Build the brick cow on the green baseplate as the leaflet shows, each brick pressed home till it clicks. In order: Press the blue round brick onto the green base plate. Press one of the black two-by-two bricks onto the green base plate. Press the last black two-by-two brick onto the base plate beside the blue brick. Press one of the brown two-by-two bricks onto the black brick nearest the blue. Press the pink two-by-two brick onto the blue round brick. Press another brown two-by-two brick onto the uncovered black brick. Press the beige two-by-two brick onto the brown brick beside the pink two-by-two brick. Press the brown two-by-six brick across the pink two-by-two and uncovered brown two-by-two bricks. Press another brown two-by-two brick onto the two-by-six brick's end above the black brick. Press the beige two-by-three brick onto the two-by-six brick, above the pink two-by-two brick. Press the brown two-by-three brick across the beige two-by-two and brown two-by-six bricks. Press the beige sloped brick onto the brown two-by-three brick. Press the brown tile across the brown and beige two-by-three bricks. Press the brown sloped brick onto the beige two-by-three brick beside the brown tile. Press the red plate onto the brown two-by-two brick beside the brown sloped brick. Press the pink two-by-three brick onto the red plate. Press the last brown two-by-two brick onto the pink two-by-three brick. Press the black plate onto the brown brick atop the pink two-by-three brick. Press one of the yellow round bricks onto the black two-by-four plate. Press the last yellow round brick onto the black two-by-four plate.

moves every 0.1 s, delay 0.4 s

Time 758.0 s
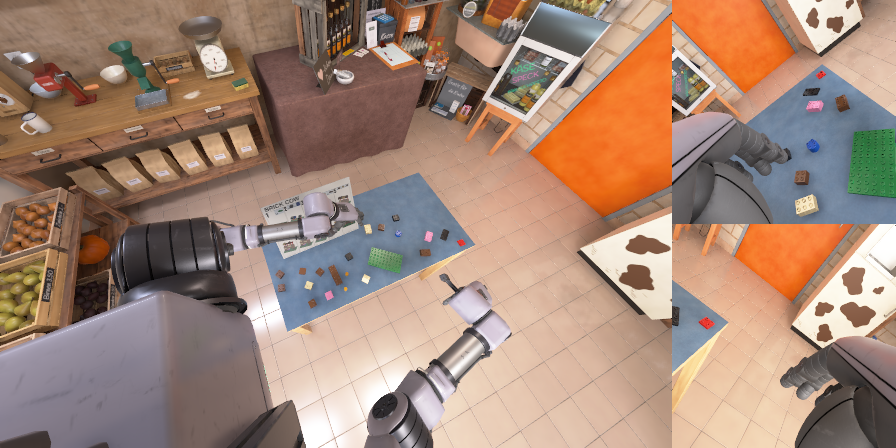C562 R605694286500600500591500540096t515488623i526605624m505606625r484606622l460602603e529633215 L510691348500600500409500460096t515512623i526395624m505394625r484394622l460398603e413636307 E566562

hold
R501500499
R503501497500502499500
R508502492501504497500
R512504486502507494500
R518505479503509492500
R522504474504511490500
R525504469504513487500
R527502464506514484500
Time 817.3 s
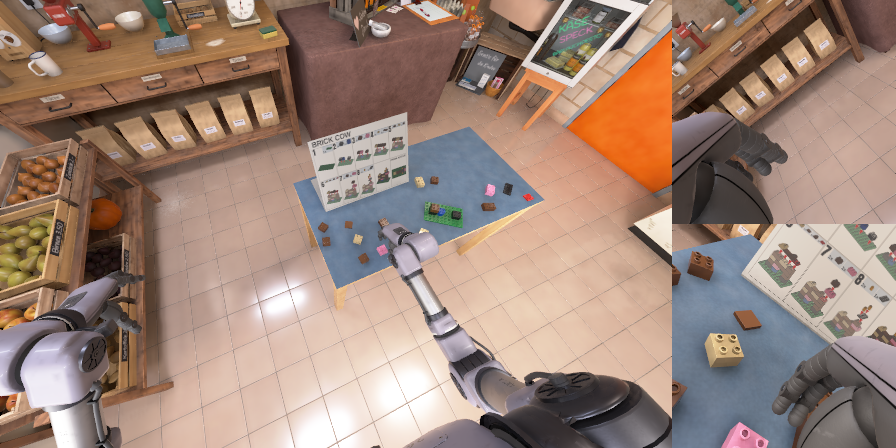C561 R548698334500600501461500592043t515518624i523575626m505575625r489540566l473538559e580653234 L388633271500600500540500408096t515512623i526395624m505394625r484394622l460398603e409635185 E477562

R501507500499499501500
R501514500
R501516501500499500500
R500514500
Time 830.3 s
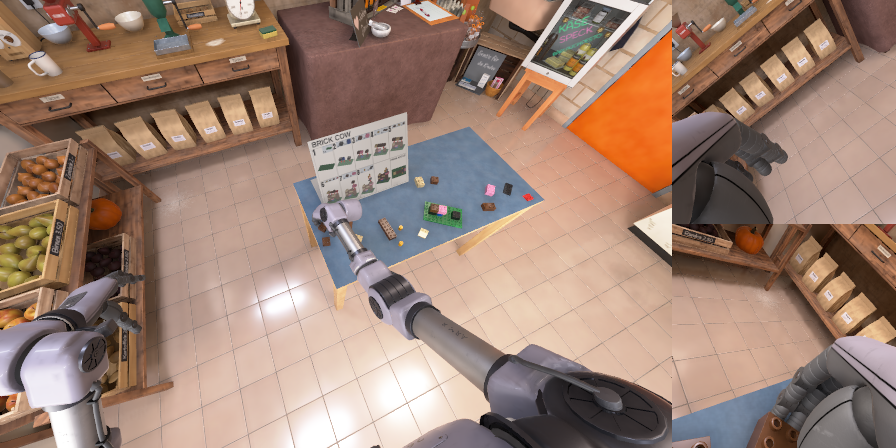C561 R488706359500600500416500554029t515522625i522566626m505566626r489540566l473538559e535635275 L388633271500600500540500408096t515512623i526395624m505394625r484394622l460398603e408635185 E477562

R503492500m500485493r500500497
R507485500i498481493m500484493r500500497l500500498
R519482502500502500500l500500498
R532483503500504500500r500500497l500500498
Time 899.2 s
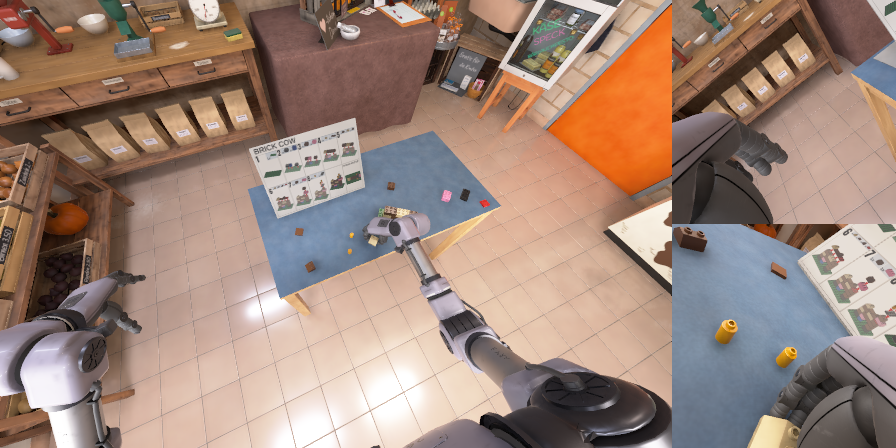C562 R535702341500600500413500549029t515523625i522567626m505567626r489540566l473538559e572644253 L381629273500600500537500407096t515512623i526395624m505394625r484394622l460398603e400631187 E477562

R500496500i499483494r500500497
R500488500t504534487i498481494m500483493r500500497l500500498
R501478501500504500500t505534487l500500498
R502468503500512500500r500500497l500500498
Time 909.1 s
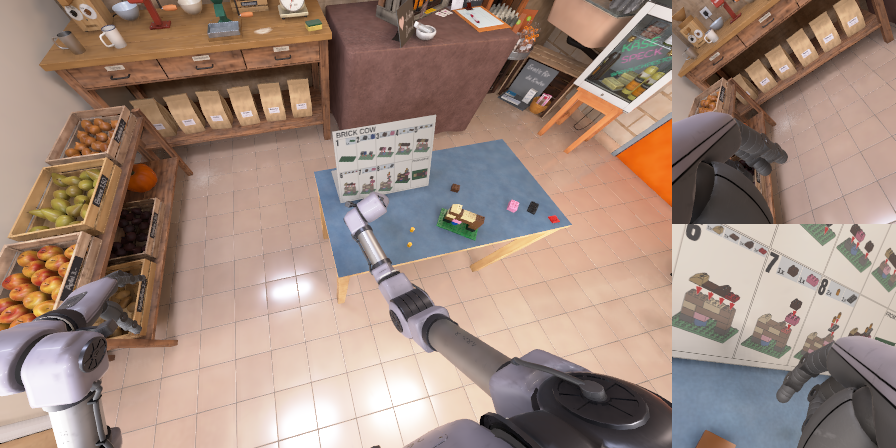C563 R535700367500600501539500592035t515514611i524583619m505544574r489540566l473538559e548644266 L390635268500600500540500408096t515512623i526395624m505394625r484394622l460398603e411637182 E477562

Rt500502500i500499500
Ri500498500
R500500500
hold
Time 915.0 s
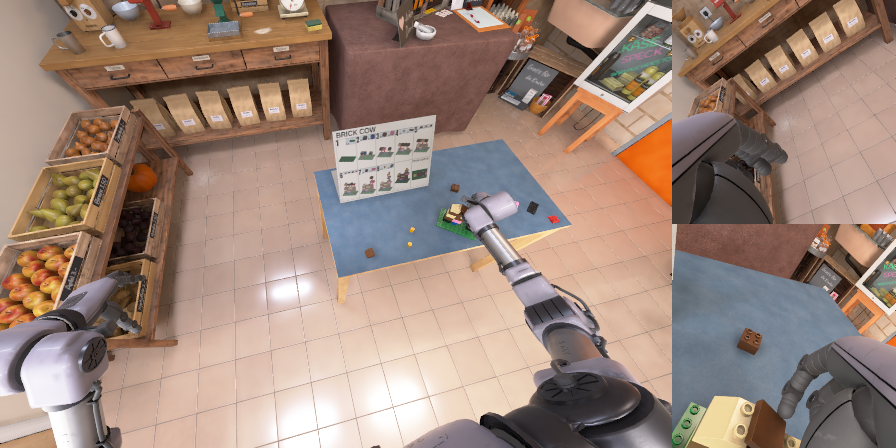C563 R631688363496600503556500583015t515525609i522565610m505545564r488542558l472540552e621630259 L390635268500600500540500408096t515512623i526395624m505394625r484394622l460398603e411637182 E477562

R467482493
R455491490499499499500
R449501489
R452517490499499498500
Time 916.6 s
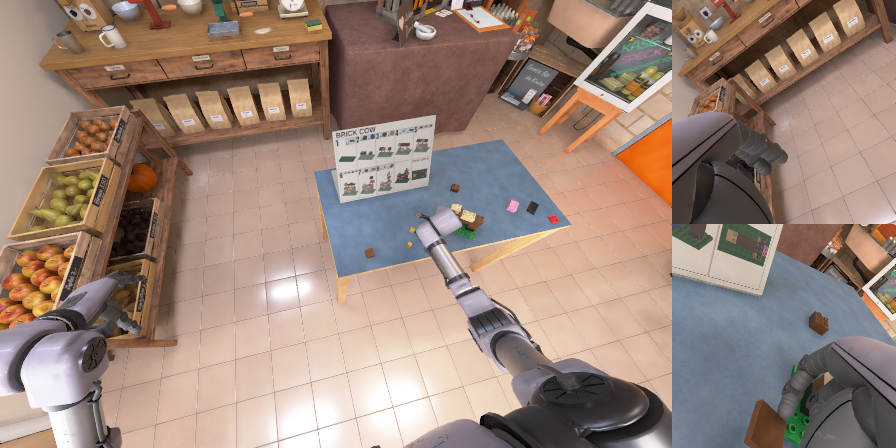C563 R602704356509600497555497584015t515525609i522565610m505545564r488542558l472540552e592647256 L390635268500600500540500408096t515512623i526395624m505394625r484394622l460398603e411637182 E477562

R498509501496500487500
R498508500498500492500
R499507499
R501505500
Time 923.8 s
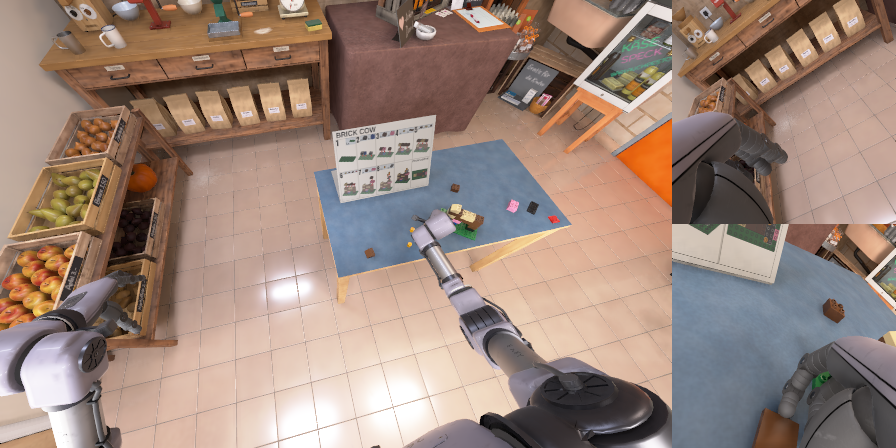C563 R599710357499600500557500582015t516525608i523566610m505544569r489540561l473538555e593647256 L390635268500600500540500408096t515512623i526395624m505394625r484394622l460398603e411637182 E477562

R526453505
R536460505500500501500i500495498m500501499r500501499l500501499
R543465507500500502500
R548473508501500502500
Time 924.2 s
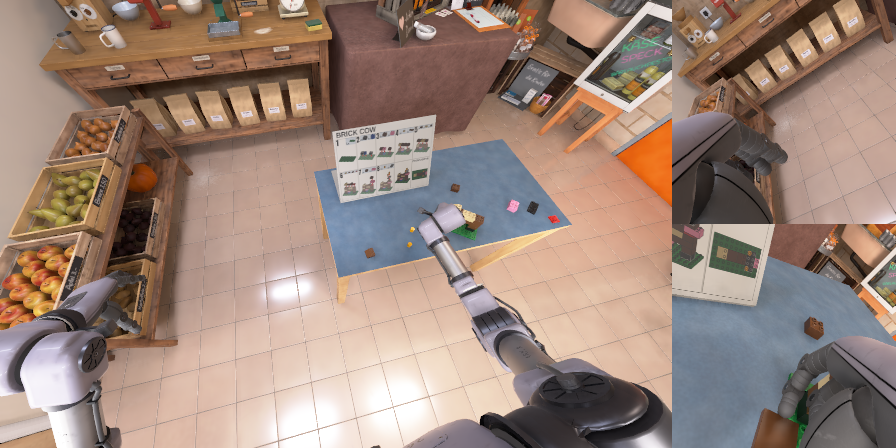C563 R603694358499600501557499582015t515525608i523565610m505544565r488541558l473538553e602643255 L389635268500600500540500408096t515512623i526395624m505394625r484394622l460398603e411637182 E477562

R547483508
R538504506501500501500
R524524504
R510531501
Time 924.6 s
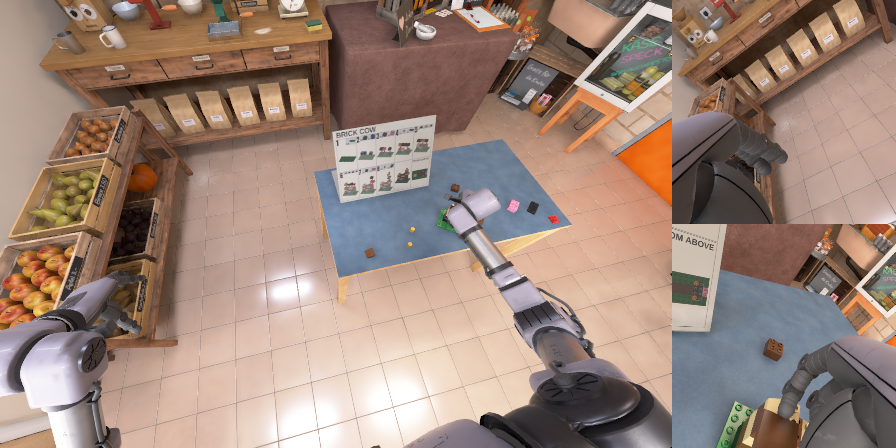C563 R619679361497600502556500583015t515525609i523565610m505545564r488542557l472539552e621630258 L390635268500600500540500408096t515512623i526395624m505394625r484394622l460398603e411637182 E477562

R502524500
R500514500
hold
hold
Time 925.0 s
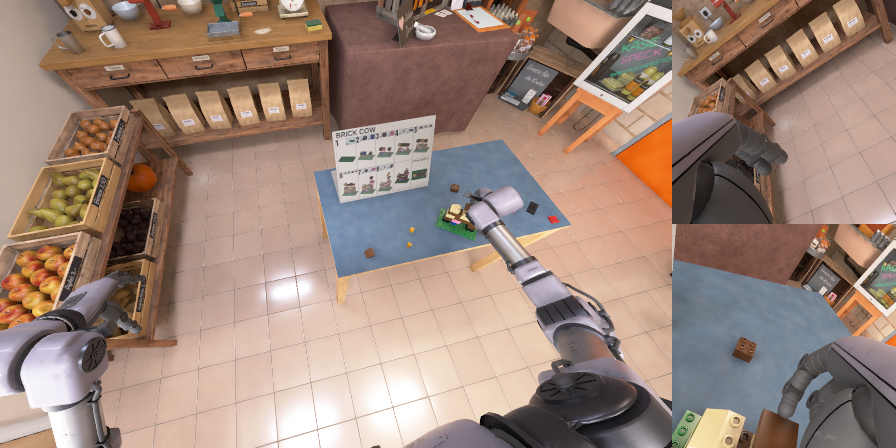C563 R631685363496600503556500583015t515525609i523565610m505545564r488542557l472539552e623628259 L389635268500600500540500408096t515512623i526395624m505394625r484394622l460398603e411637182 E477562

hold
R498501500501499501500
R496502501
R496503501500499501500
R496504501
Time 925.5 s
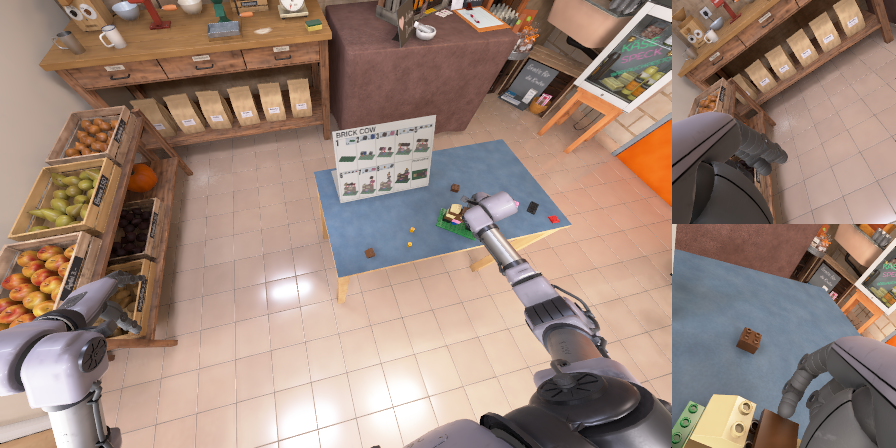C563 R631688363496600503556500583015t515525609i523565610m505545564r488542557l472539552e621630259 L390635268500600500540500408096t515512623i526395624m505394625r484394622l460398603e411637182 E477562

R498504500500500501500
R499503499
hold
R499501499
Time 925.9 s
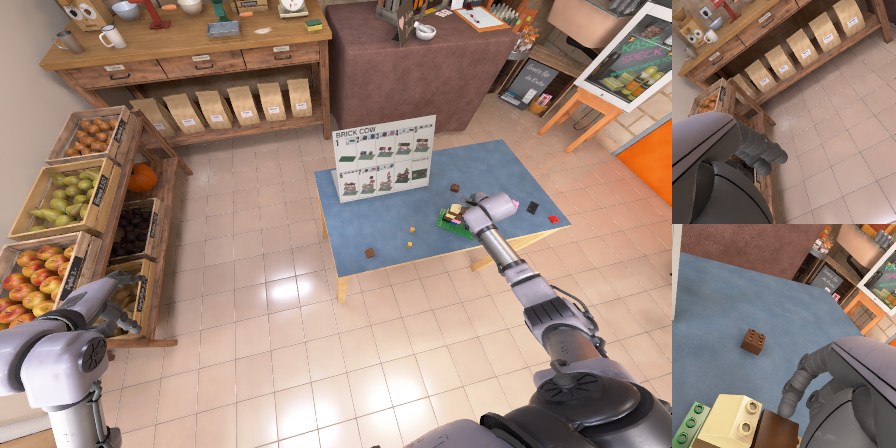C563 R629689363495600504555500583015t515525609i523565610m505545564r488542557l472539552e620630259 L390635268500600500540500408096t515512623i526395624m505394625r484394622l460398603e411637182 E477562

R500501500
R501501502
hold
R500501501
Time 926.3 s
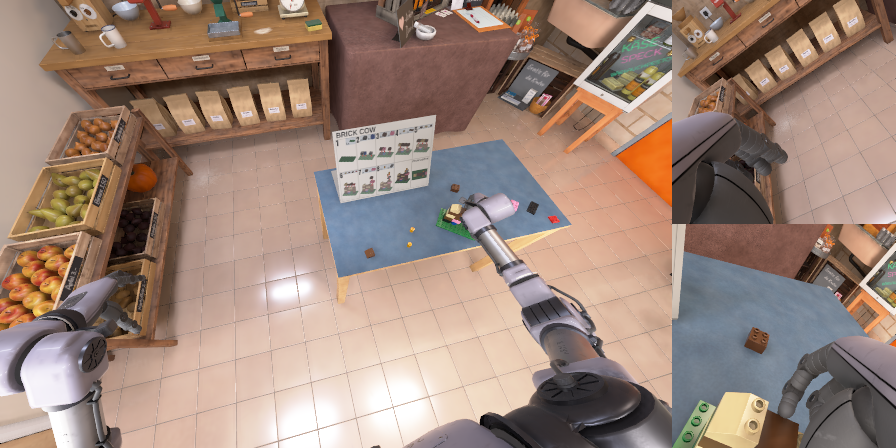C563 R629690363494600504555500583015t515525609i523565610m505545564r488542557l472539552e620631259 L390635268500600500540500408096t515512623i526395624m505394625r484394622l460398603e411637182 E477562

R500502499
hold
hold
R499502499t502506498i500493497m500500501
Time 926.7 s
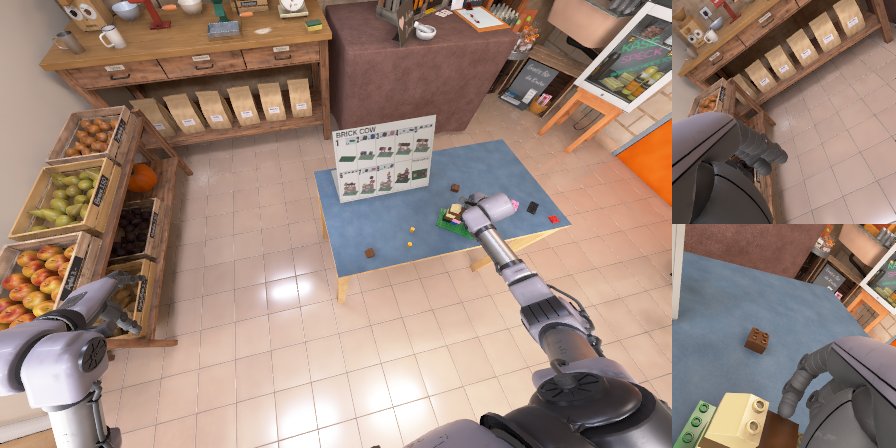C563 R629690364494600504555500583015t515525609i523565610m505545564r488542557l472539552e619631259 L390635268500600500540500408096t515512623i526395624m505394625r484394622l460398603e411637182 E477562

R499503499t502512496i499488494r500500501l500500501
R499504498t503519493i498482490r500501500
R499506498t503520492i498481489m500500499r500501499l500501500
R499509498500500500500t503521492i498480489l500501499
R499511497m500500498
R499509497t504521492l500500499
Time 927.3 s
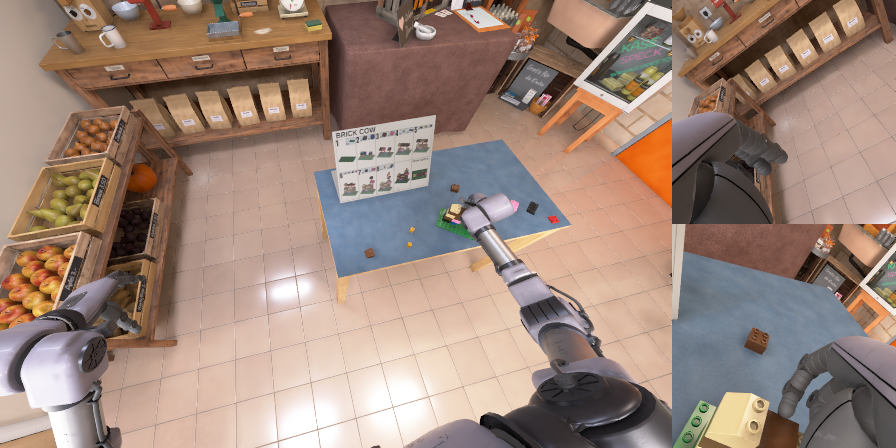C563 R629690364494600504555500583015t515525608i523565610m505545565r488542558l472539553e619631259 L390635268500600500540500408096t515512623i526395624m505394625r484394622l460398603e411637182 E477562

hold
R499506497
R499503498
R499502498
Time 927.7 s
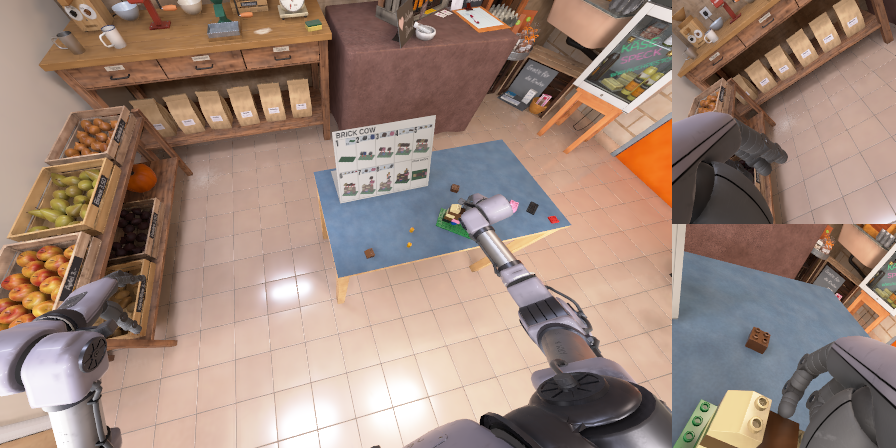C563 R629691364494600504555500583015t515525608i523565610m505545563r488543557l472540551e619632259 L390635268500600500540500408096t515512623i526395624m505394625r484394622l460398603e411637182 E477562

Rt503521492r500501499
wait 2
R500502499t501511496i499489495
R500501499t501500500i500499500r500499501
Rt500499500i500501500
R500500500
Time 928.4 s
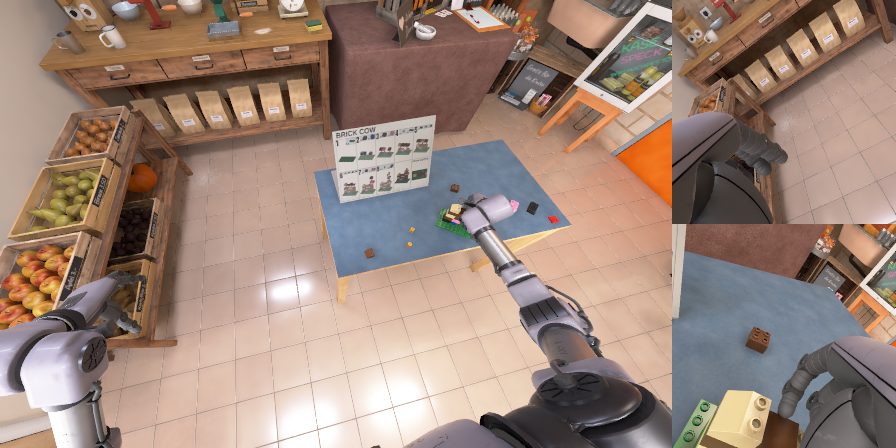C563 R629691363494600504555500583015t515525609i523566610m505545563r488543556l472540551e619631259 L390635268500600500540500408096t515512623i526395624m505394625r484394622l460398603e411637182 E477562

R501499500t500498500i500502500
R500496500t500498500i500502500
R500492500t500495500i501506500m500499502r500499502l500499502
R500488500t500493500i500507500m500499506r500499505l500499504
R500484500t501495500m500498507r500499505l500499504
R500480500m500499507r500499506l500499505
R500478501498500497500m500500505r500499505l500499504
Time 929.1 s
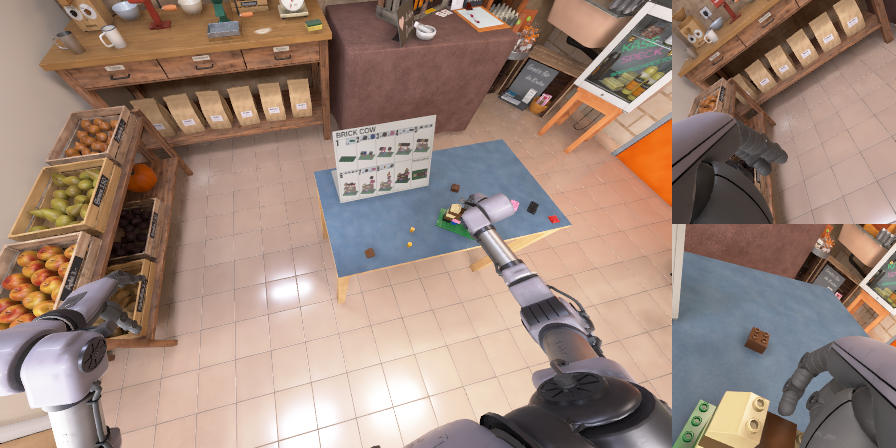C563 R629689363494600504555500583019t515523609i523569610m505545563r488542557l472540552e620630259 L390635268500600500540500408096t515512623i526395624m505394625r484394622l460398603e411637182 E477562

R500481500496500494500m500501504l500499504
R499488501
hold
hold
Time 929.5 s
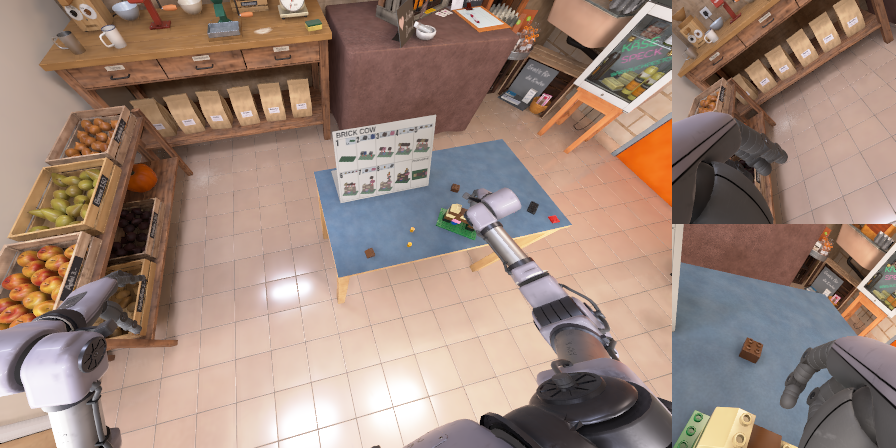C563 R629682363496600503555500583026t516518609i523574610m505543572r489541564l473538557e624627259 L390635268500600500540500408096t515512623i526395624m505394625r484394622l460398603e411637182 E477562

hold
hold
Rt500499504i500504505m500500505
Rt499492512i501513513m500502521
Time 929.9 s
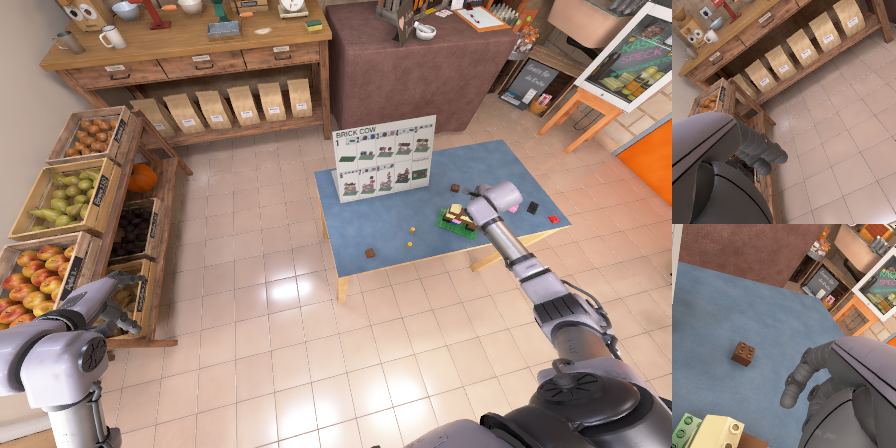C563 R629679364499600501555500583026t516518609i523574610m505544574r489540566l473538560e624626260 L390635268500600500540500408096t515512623i526395624m505394625r484394622l460398603e411637182 E477562

Rt499480515i502524514m500523542
Rt500475511i502523509m500555545
Rt500478503i502517501m500554529
Ri501508499m500537510
Rm500518500
hold
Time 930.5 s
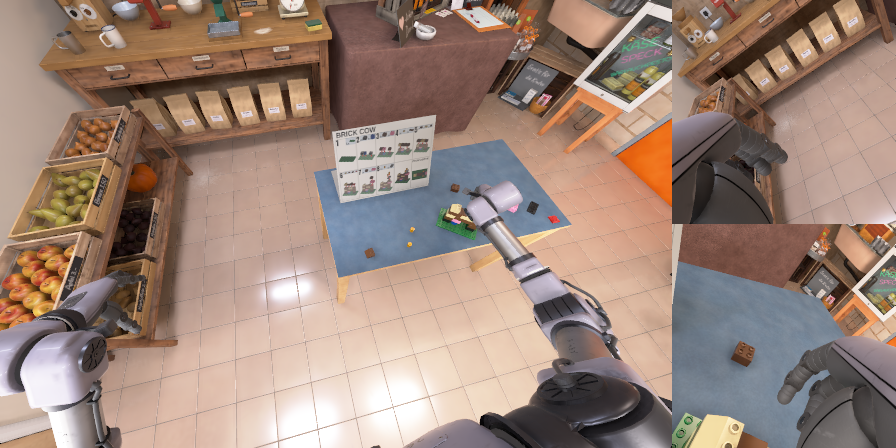C563 R629679364499600501555500583054t515505623i525594625m505553606r489540566l473538560e624626260 L390635268500600500540500408096t515512623i526395624m505394625r484394622l460398603e411637182 E477562

hold
Rm500502500
Rt500505501i500496501m500499500
R497495499500499500500t500509501i499492501m500496500
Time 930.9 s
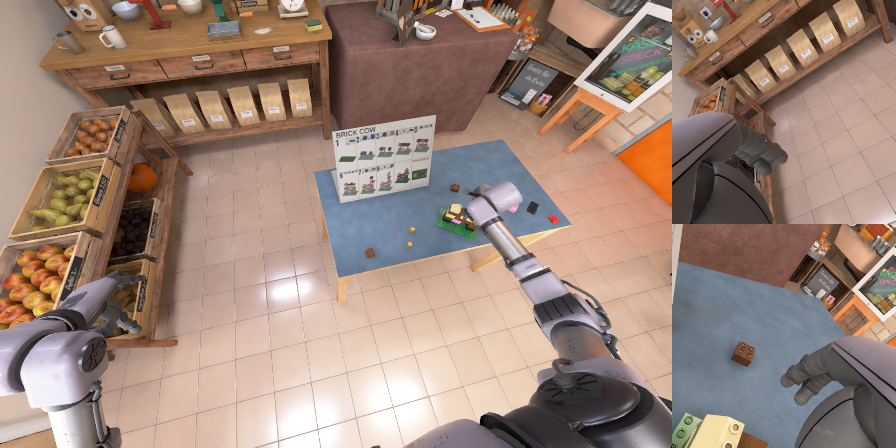C563 R629679364499600501555500583096t515488623i526606624m505603626r489540566l473538560e624626260 L390635268500600500540500408096t515512623i526395624m505394625r484394622l460398603e411637182 E477562

R494488497500498500500t500512501i499490501m500492500
R484487494500496500500t500512500i499489500m500490500
R471493489499493500500t500511500i499490500m500489500
R459503485499491500500t500511500i499489500m500489500
R452510482500489500500t500511500i499489500m500489500
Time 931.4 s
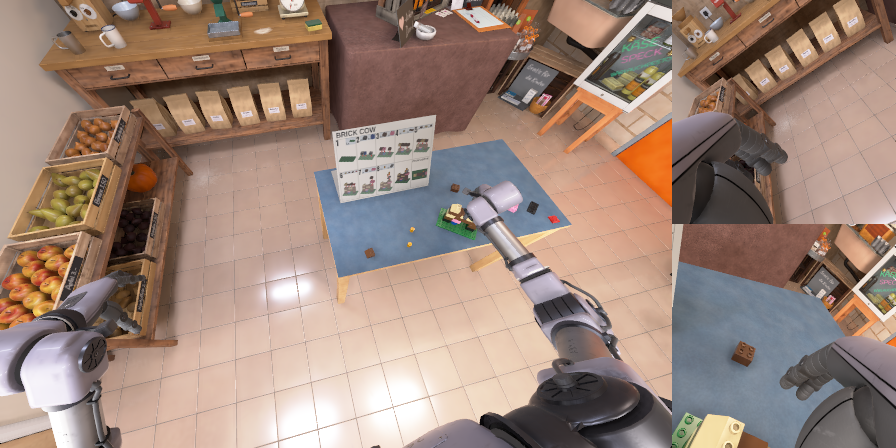C563 R628678363499600501555500584092t515494624i525600625m505603625r489540566l473538560e625625259 L390635268500600500540500408096t515512623i526395624m505394625r484394622l460398603e411637182 E477562

R450514481500487500500t500511500i499489500m500489500
R452516481500486500500t500505500i499490500m500489500
R452516482500485500500t500503500i500495500m500490500
R451516482500484500500t500503500i500496500m500495500
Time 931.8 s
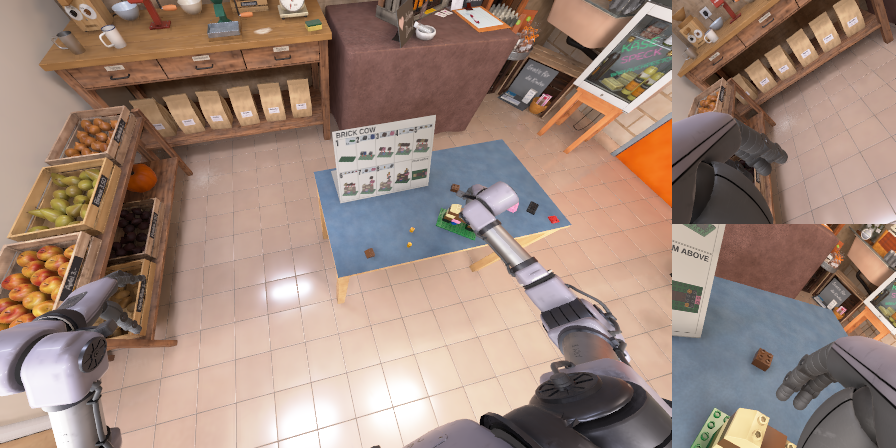C563 R615676358500600500545500589065t515508624i524586625m505590625r489540566l473538560e624629254 L390635268500600500540500408096t515512623i526395624m505394625r484394622l460398603e411637182 E477562

R451516482500483501500m500496500
R452515482500483501500t500499500i500499500m500499500
R452515482500483500500t500506499i500496499m500496499r500500499l500500499
R451516482500484500500t500501500i500501500m500499500r500500501l500499500
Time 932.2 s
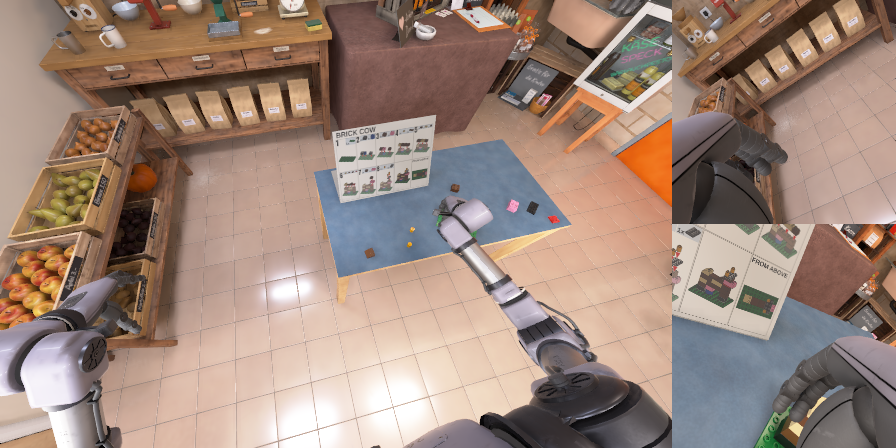C563 R595682350501600501526499597046t515516624i523576625m505577625r489540566l473538560e613640247 L390635268500600500540500408096t515512623i526395624m505394625r484394622l460398603e411637182 E477562

R450516482500484501500t500504500i500498500m500498500r500499500l500500499
R451516482499485501500t500499501i500502501m500501501r500500501l500500501
R452516482499486500500i500501500m500501500
R452515482500487500500
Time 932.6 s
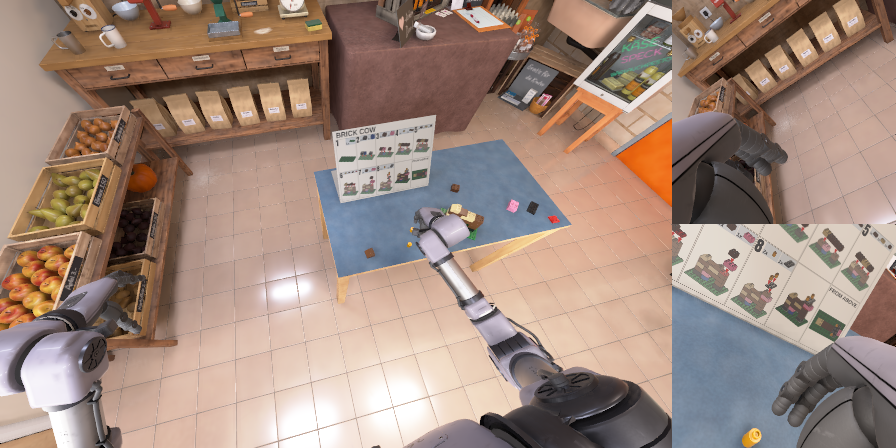C563 R575689342500600501502499600040t515519624i523573625m505574625r489540565l473538559e598649239 L390635268500600500540500408096t515512623i526395624m505394625r484394622l460398603e411637182 E477562

R455514483500489500500
R460513485500491500500
R469510488500494501500
R478507492500496501500
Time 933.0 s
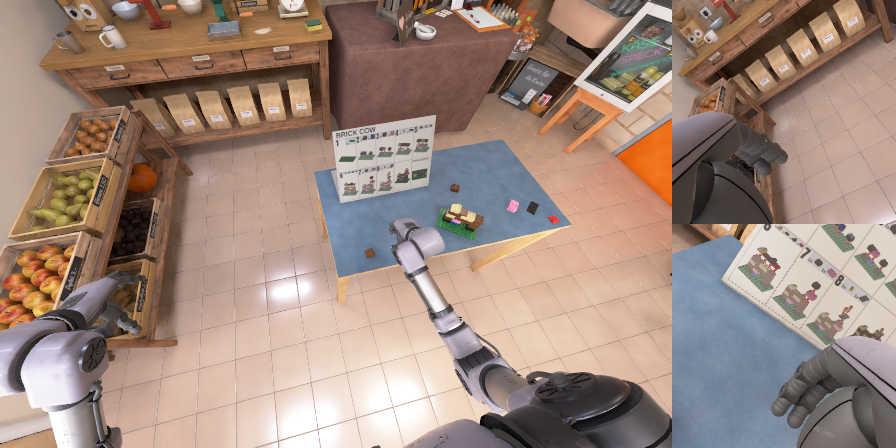C563 R554695334500600500480500598040t515519625i523574625m505574625r489540566l473537560e579655232 L390635268500600500540500408096t515512623i526395624m505394625r484394622l460398603e411637182 E477562

R488504495
hold
hold
hold
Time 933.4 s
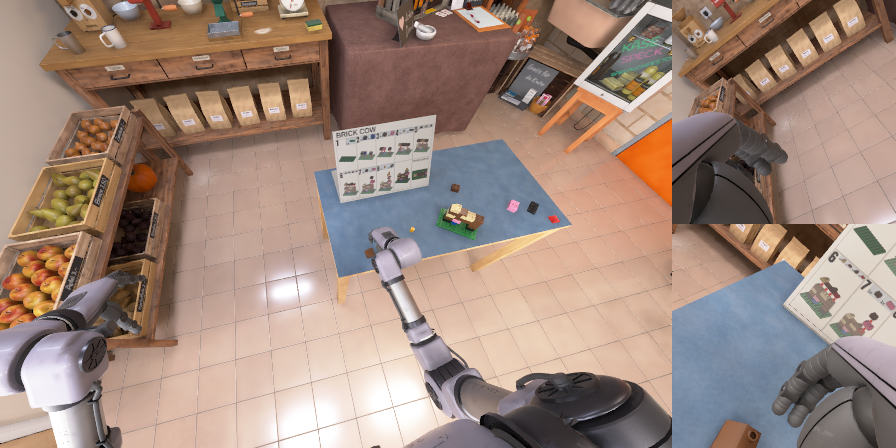C563 R539700328500600501469499595041t515519625i523575625m505574625r489540566l473538560e566656227 L389635268500600500540500408096t515512623i526395624m505394625r484394622l460398603e411637182 E477562

R500507500
R500514501
R500516501
R501514500
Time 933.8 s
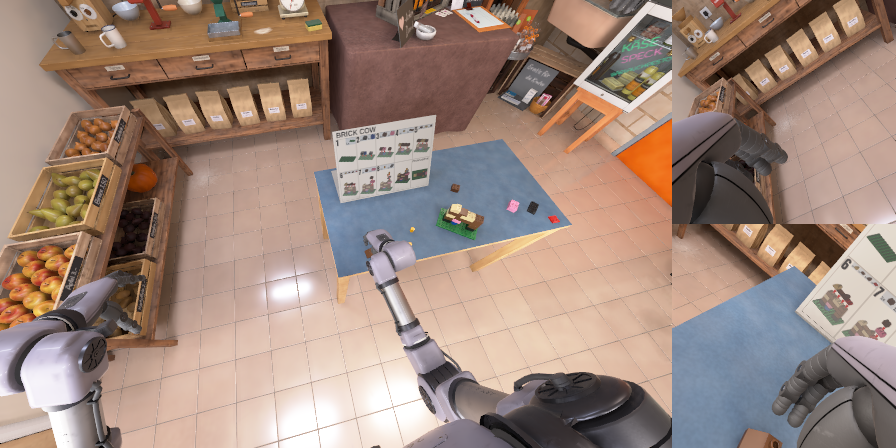C563 R537701328500600501468499595041t515519625i523575625m505574625r489540566l473538560e565656227 L390635268500600500540500408096t515512623i526395624m505394625r484394622l460398603e411637182 E477562

R500510500
R500506500
R500503500
R500501500
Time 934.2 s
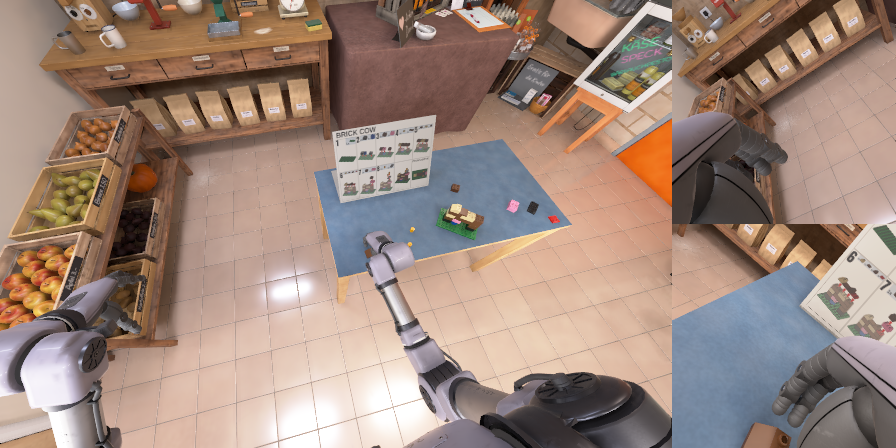C563 R537706328499600500468499595041t515519625i523575625m505574625r489540566l473538560e565656227 L390635268500600500540500408096t515512623i526395624m505394625r484394622l460398603e411637182 E477562

hold
hold
Rt500505500i500497500m500497500
Rt500506500i500496500m500495500
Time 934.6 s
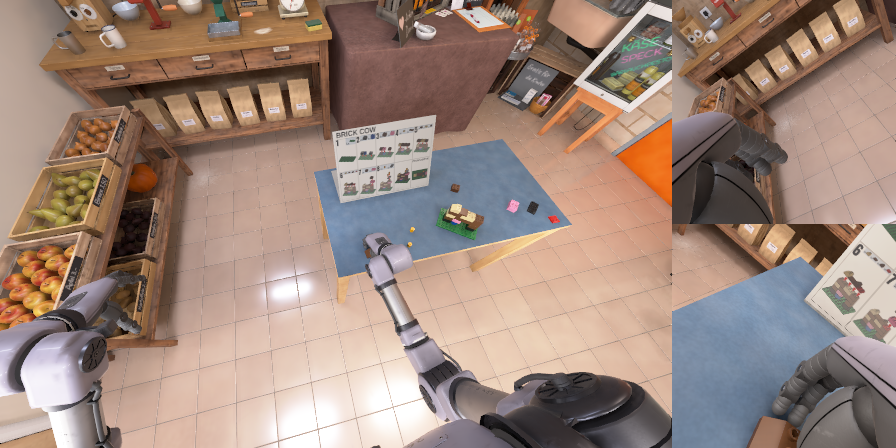C563 R537708328499600501468499595041t515519625i523575625m505574625r489540566l473538560e565656227 L390635268500600500540500408096t515512623i526395624m505394625r484394622l460398603e411637182 E477562

Rt500506500i500496500
Rt500505500i500496500m500495500
Rt500505500i500496500m500495500
Rt500500499i500496500m500499500
Rt500507498i500498499m500497499l500500499
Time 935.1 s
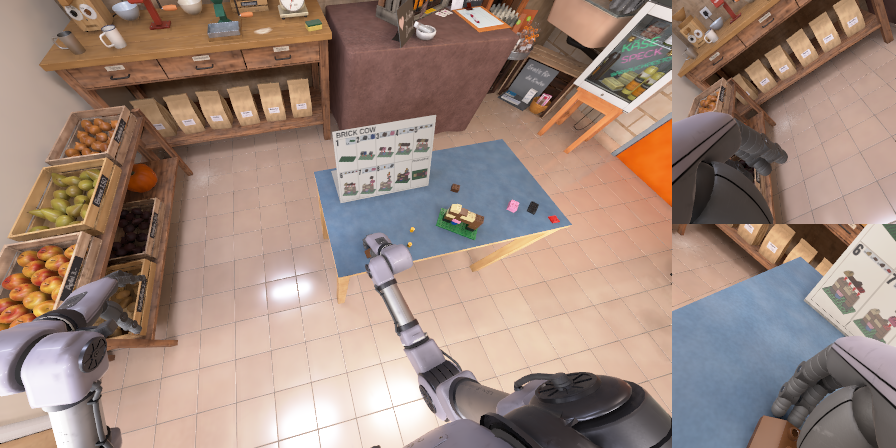C563 R537708328499600501468499595033t515523625i523572625m505571625r489540566l473538560e565656227 L390635268500600500540500408096t515512623i526395624m505394625r484394622l460398603e411637182 E477562

Rt502520494i499492498m500492497r500500497l500500498
Rt503532488i499487496m500486494l500500497
Rt504534487i499484495m500484493r500500497
R501496500r500500497l500500497
